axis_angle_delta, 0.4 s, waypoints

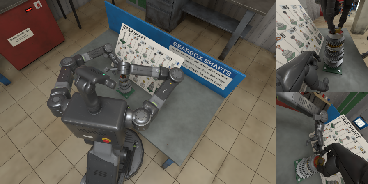R 388 -39 1001, -1 0 -100, 97 24 0, 13, tips 15 27 124, 22 64 125, 6 45 63, -10 43 56, -22 42 51. L 463 20 876, -51 0 -86, 1 100 0, 39, tips 16 -10 115, 15 -84 116, 6 -44 74, -10 -40 66, -22 -39 60. Base. Camera -265 -269 1924, 50 10 -86, 18 -98 -1

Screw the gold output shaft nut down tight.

right position: -0.1 0.3 0.0; rotation: 0.01 0.02 -1.00 4.0; gripper: 0.0; thumb: 1.3 3.8 -1.7; index: 0.0 -3.3 -1.5; middle: 0.0 0.0 0.0; ring: 0.0 0.0 0.0; little: 0.0 0.0 0.0
left position: 0.0 0.1 0.0; gripper: 3.9; thumb: 0.0 0.0 0.0; index: 0.0 0.0 0.0; middle: -0.1 0.1 0.0; ring: 0.0 0.0 0.0; little: 0.0 0.0 0.0
base: 0.0 0.0 0.0
